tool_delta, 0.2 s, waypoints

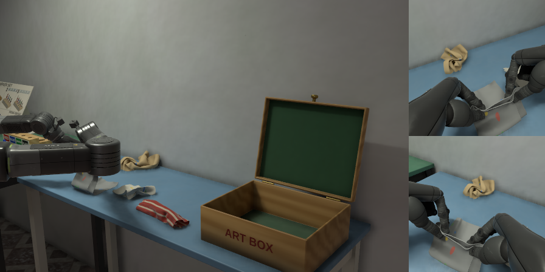R -426 527 1558, -39 90 20, 58 7 81, 0, tips 15 39 125, 27 48 125, 7 52 127, -10 43 56, -22 42 51. L -490 528 1613, 27 90 -35, -69 -7 -72, 0, tips 15 -39 126, 23 -50 126, 9 -51 127, -10 -43 56, -22 -42 51. Base. Camera 615, 0 25 97, 100 1 0

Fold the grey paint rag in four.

R497516503506501503500t503526489i494489496m498487493r499500500l500500500 L496485502493500496500t503471489i497511496m496513492r500500500l500500500 B500500500
